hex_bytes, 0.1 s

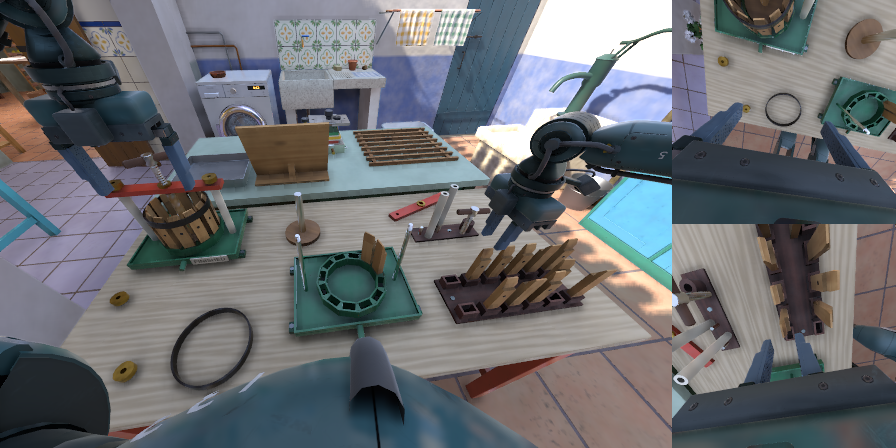R 331 338 323, 0 100 0, 14 0 -99, 31. L -293 190 295, -1 100 -2, 99 1 14, 110. Base. Head 7 43. Camera 509, 0 68 73, 100 0 0

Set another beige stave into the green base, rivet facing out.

80A7FB81E800800800B7C800800800800800800000800800800800800
